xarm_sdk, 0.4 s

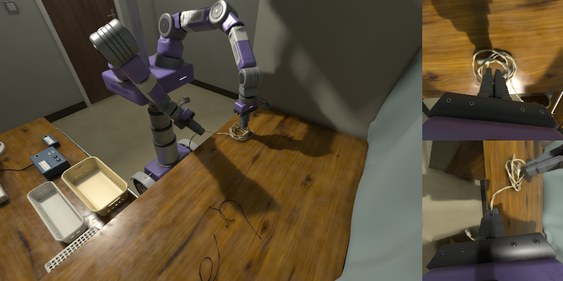R 415 -84 28, 68 36 -64, 66 10 75, 4. L 563 41 58, 0 0 -100, -25 -97 0, 8. Camera 867 -600 579, -45 59 -66, 80 61 0
right.set_servo_cartesian([415.2, -84.1, 27.8, 130.7, -9.6, 110.0])
right.set_gripper_position(36)
left.set_servo_cartesian([563.1, 41.1, 58.5, -179.9, 0.2, -14.7])
left.set_gripper_position(70)

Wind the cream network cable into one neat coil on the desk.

right.set_servo_cartesian([419.0, -81.9, 31.7, 131.9, 30.1, 144.8])
right.set_gripper_position(4)
left.set_servo_cartesian([563.1, 41.1, 58.3, -180.0, 0.2, -14.7])
left.set_gripper_position(80)
